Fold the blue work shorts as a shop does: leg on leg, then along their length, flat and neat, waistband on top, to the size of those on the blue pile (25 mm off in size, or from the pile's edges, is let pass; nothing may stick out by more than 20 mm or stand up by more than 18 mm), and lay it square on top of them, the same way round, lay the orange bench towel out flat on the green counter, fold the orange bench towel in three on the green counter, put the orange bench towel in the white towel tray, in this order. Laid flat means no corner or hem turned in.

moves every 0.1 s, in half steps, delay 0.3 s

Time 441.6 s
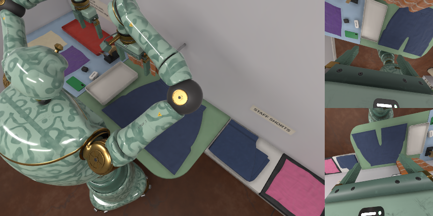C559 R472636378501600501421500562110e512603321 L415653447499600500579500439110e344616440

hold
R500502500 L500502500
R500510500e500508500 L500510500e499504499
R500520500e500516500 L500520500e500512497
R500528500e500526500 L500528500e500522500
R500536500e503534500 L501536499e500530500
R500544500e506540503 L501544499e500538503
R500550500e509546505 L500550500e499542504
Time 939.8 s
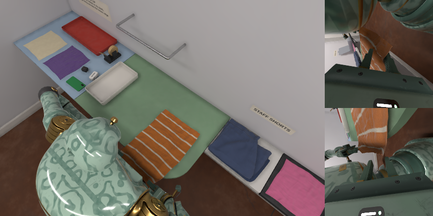C559 R481779297442552563549584476034e550708216 L438779334570552451470584546034e350706392

R513492485503500503500 L485490511497500497500
R518488484504500504500 L482488514497500494500
R520486483504498504500 L479486514497502494500e506466514
R519484485504498504500 L478486515497502494500
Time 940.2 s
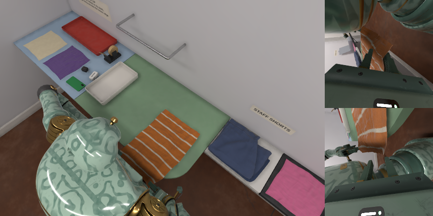C559 R483778294442551564549584477034e552704217 L435777336570551450471584545034e350702394

R519484485507498504500 L481484518497502492500
R519484485509500502500 L484484515497502492500
R515486487506500503500 L486486512498502493500
R509488490503498503500 L489490509
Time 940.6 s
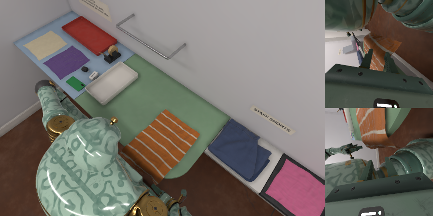C559 R488774291440546565546587481034e554697217 L431774340572547449475586544034e350695396

R505492494504498501500 L492492506500500497500
R504496498
L499498501
hold
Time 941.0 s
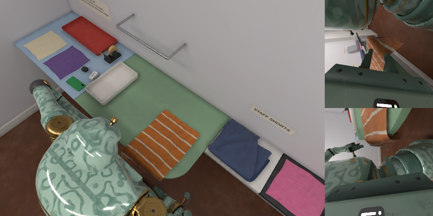C559 R490772289439543566545588485034e553693214 L429772343573543448479588543034e346693393

hold
R499500499
hold
L500500500
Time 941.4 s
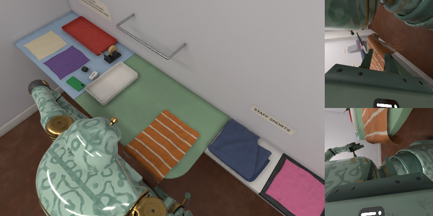C559 R491772289439543566545588485034e553693214 L428772343574543448479588543034e345692393

hold
L501500501
hold
hold
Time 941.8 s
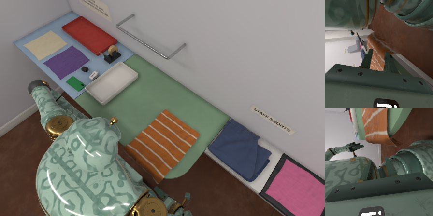C559 R490772288438543566545588485034e553693214 L428772343574543448479588543034e345692393

hold
hold
hold
hold
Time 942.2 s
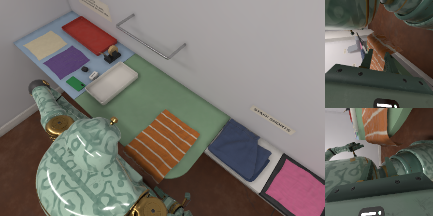C559 R490772288438543566545588485034e553693214 L429772343574543448479588543034e346693393

hold
hold
hold
hold
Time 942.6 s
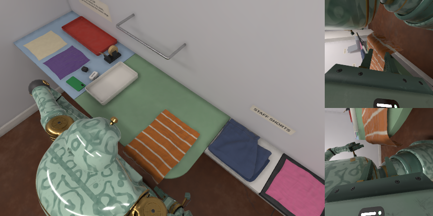C559 R490772288438543566545588485034e553693214 L429772343574543448479588543034e346693393

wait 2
R500498500
R507492501506500500500 L500492503500502494500
R513482501511498499500 L500482508502504489500
R520472502518496498500 L504474517505504483500
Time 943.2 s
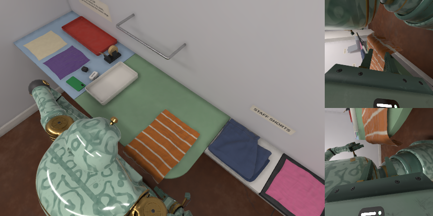C559 R490772288438543566545588485034e553693214 L429772343574543448479588543034e346693393

R526464504524496497500 L504466522506504476500
R531460507530494497500 L506460529507506471500
R536458511534492496500 L507456534510506468500
R533464517532496491500 L513462533514504470500
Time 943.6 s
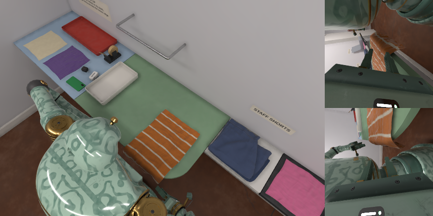C559 R494767289438536569546588495034e551691210 L429767346576537447489588545034e343691391

R528472523529500486500 L517472532519502474500
R528478526524502479500 L523478531523498478500
R528480528523504475500 L526480531526494480500
R530482533523506475500 L527482533529494480500e498502496
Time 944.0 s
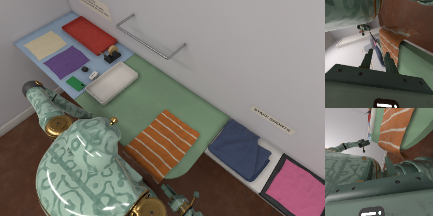C559 R501759292436523573551584517034e550690208 L432759353581524446510584553034e341690389

R530486535521508474500 L530484535530494482500e500504497
R531488537521508474500 L533486535529492483500
R530488538521508474500 L534488534530492482500
R532490540523508472500e508508515 L536490538530492482500
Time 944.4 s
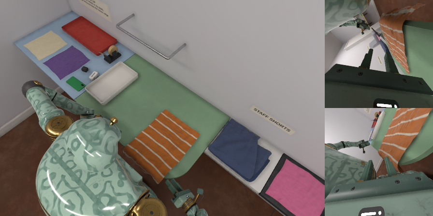C559 R507755299442521579566569530034e550689209 L438755360586521453521569569034e341690389

R533492541523506472500e509512517 L536490538529492480500
R532492542521506474500 L537490539529492480500
R532492545520510475500 L540492539528490485500
R536494549511518485500 L543494542517482494500
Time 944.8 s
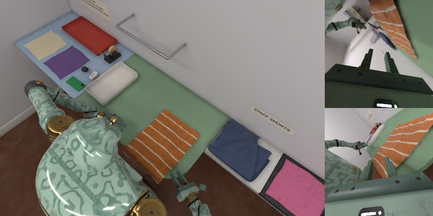C559 R514753307451518585580548536034e552691212 L446753368591518462525548584034e344692392

R538494553500528494500 L546494547507472501500
R541496559493534499500 L551494551500466506500
R543498560492536500500 L554496554499464507500
R541498559492534500500 L552496553498464509500
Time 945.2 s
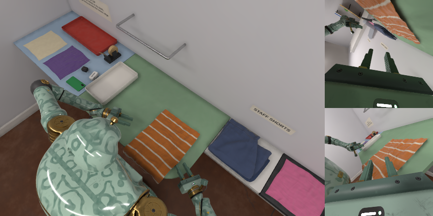C559 R522752318462515591589532532034e555694217 L455751377596515475519532593034e348695394

R539498555492532500500 L550496549496466507500
R535498548492534503500 L544498540496466507500e526532507
R529498543492534503500 L538500535498464509500
R521502533489532506500 L528502526491468510500
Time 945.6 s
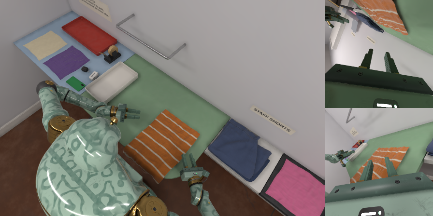C559 R531751332486520597594533507034e557698223 L467750388598520499494533594034e353700396

R515502522487528515500 L521502516483472509500
R511502515487524520500 L515504511478474510500
R506502514487522523500 L515504508475476510500
R506504514486522525500 L515504508472478510500
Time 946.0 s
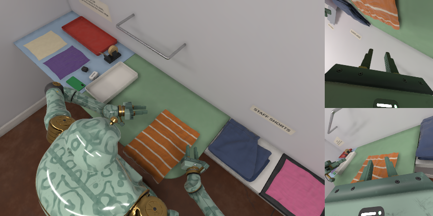C559 R537751341508526596591537482034e559701230 L475750395594527521470537588034e360705399

R506506514486522525500 L513504506472480510500
R505504513486522525500 L513504506472480510500
R503504511487522526500 L512504505472478510500
R503506511487522526500 L509506505473478508500
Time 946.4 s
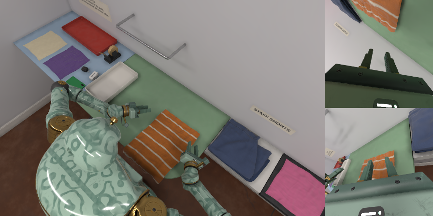C559 R539751344518538591579550463034e561701236 L479751397587538530453550573034e366705402

R502508510486522525500 L510506504475478510500
R502506510486522525500 L509506505474478511500
R500506508486522525500 L509508502472478510500
R500508508487522523500 L509508502473478508500
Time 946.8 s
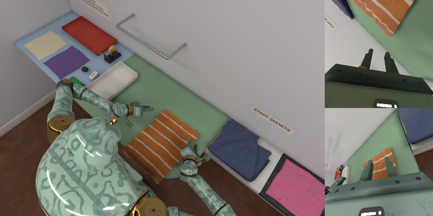C559 R540752347524551583561559446034e562701243 L481752398579551535439559553034e373705404

R500508508488522525500 L507508501473480508500e532492510
R499508507487522526500 L507508501473480508500
R500506508486520525500e504486534 L507506501473478508500
R499506507487520523500 L507506501472478510500
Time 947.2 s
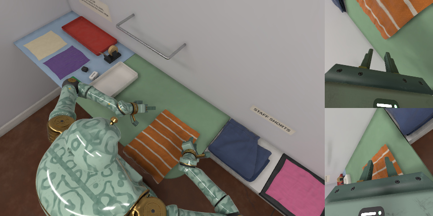C559 R540754349526563573539562432034e563701250 L483754399569563536427562530034e380705406

R500508506487522523500 L507508501472480510500
R499508507487522523500 L506508500475478510500
R499508507485524522500 L506508500478476512500
R500508506483524519500 L506508500479476514500
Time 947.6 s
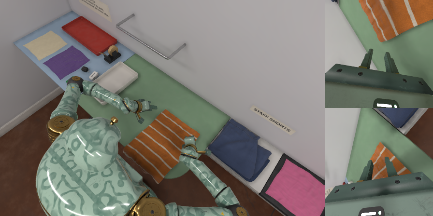C559 R540756351524575562515560422034e564699257 L485756399558575532420560504034e386703407

R500508506482524516500 L507510501481476515500
R499510504482526516500 L506510500481474515500
R499510504482526516500 L506510500481474515500
R499510507481526515500 L506512500481476515500
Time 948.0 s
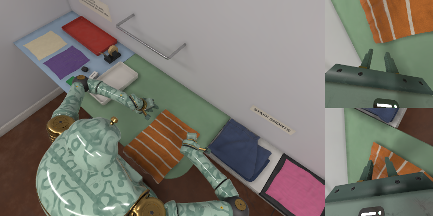C559 R540758352521585548491551414034e563698264 L487758400545585528416551480034e394702408

R499512507481526515500 L506512500481476515500
R499514504481526515500 L504514498482474516500
R497514503484524515500 L504514498482474516500
R497514503484524515500 L504514498482474514500
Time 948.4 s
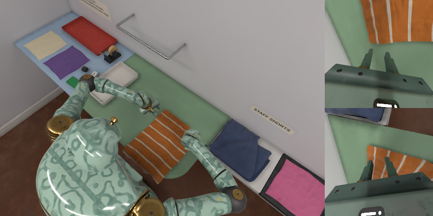C559 R540761354518593532468536412034e562696273 L488760400530593522417537457034e403701408

R499514504482526516500 L504514498482474514500
R499512504484524515500 L504514498484478515500
R497512503486520512500 L503512497485480513500
R499508501489516509500 L503510497489484509500
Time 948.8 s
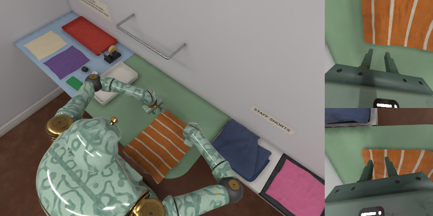C559 R540764355512598516448520417034e560696280 L489764400515598514425520437034e411700407

R499506501492512506500 L501506499492488506500
R497502500496506504500
R499500499 L499500499499498501500
hold
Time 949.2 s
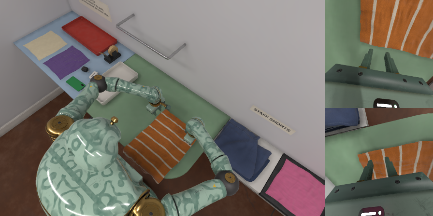C559 R540766355505600505435507424034e558696285 L490766399505600505433507426034e416700406

hold
hold
B502500500
B506500500
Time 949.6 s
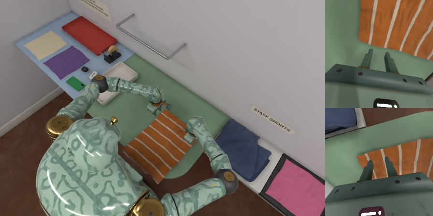C559 R540767356503600504434505425034e558696285 L490767399503600504434505425034e416700406

B511500500
B515500500
B518500500
B519499500
B520499500
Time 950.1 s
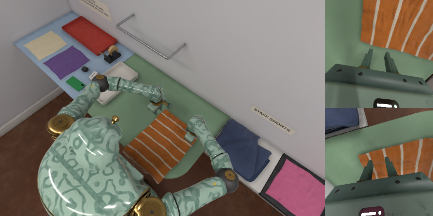C559 R542767358503600504434505425034e561696288 L492767402503600504434505425034e419700409

B520500500
B518500500
B515500500
B511500500
